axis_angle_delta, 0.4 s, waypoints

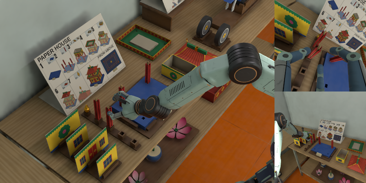R 643 -321 165, 49 -64 -59, -79 -61 0, 56, tips 0 -36 147, 31 18 147, -31 18 147. Base. Camera 819 746 1394, -17 -67 -72, -97 24 0

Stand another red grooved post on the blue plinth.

position: 1.7 -2.1 -3.5; rotation: -0.24 -0.72 0.65 0.3; thumb: 0.0 0.0 0.0; index: 0.0 0.0 0.0; middle: 0.0 0.0 0.0
